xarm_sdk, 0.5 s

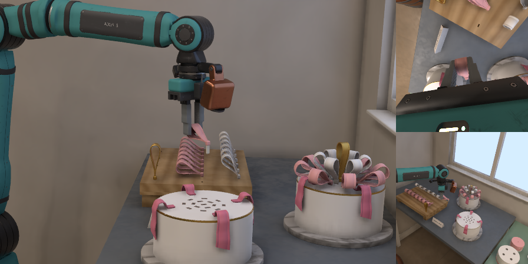R 530 -410 215, 2 -4 -100, 94 34 1, 23. Base. Camera 38 -1865 521, 32 93 -20, 95 -32 3
arm.set_servo_cartesian([530.1, -409.5, 214.9, 179.6, 2.4, 110.0])
arm.set_gripper_position(179)
base.move(0.0, 0.0, 0.0)

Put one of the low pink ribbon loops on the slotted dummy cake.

arm.set_servo_cartesian([543.4, -547.4, 222.2, 179.9, 1.2, 49.2])
arm.set_gripper_position(158)
base.move(0.0, 0.1, 0.0)
